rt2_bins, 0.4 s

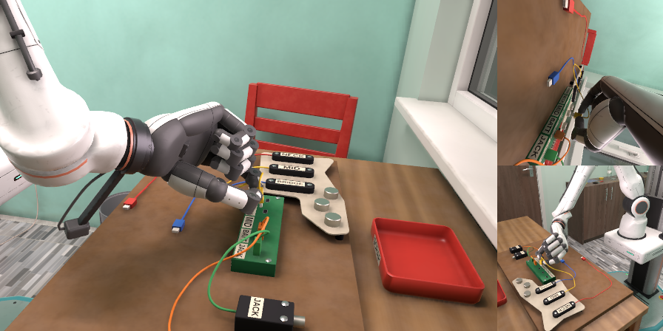R 650 5 840, 90 11 -41, -10 99 6, 0, tips 24 50 154, 26 80 156, 9 64 89, -14 60 80, -31 60 72. Base. Camera 691 -515 1106, -12 91 -40, 99 15 6

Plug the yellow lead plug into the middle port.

0 134 120 119 132 124 112 255 128 128 128 128 128 128 128 128 128 128 128 128 128 128 128 128 128 128
